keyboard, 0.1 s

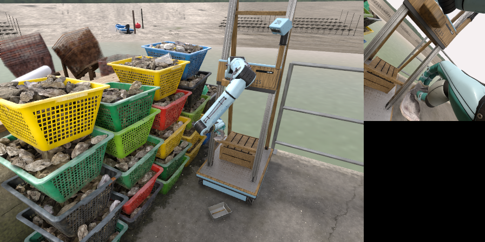R 257 758 1288, 44 83 34, 54 -55 63, 20, tips 15 29 124, 24 63 125, 6 64 126, -10 43 56, -22 42 51. Camera 1556, 0 47 88, 100 1 0

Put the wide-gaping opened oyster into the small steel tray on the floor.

> f10 x15 middle 0 -1 -1
